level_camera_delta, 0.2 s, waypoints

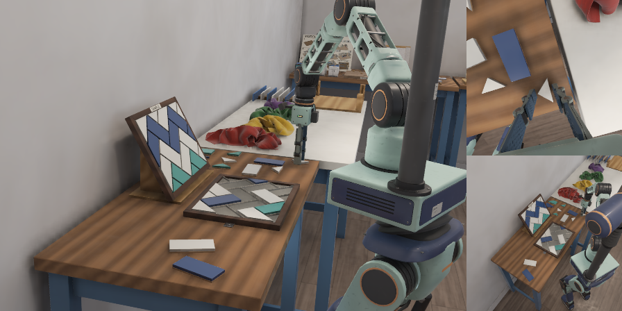R 252 527 1791, -1 100 0, 34 0 94, 41. Base. Camera 554, 1 29 96, 100 -4 0

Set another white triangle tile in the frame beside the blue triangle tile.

R500498500500499501484 B500499500
